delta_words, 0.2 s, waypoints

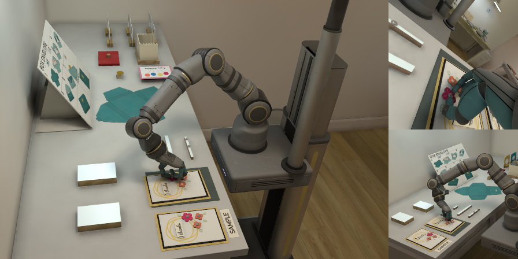R -1 892 973, 0 100 0, 99 0 -16, 6, tips 15 26 90, 15 52 91, 5 36 59. Base. Camera 900, 4 58 81, 100 -7 0

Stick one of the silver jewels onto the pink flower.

R left 3 up 9 tipaway 0 open 1t500500500i499501500m500500500 B500500500
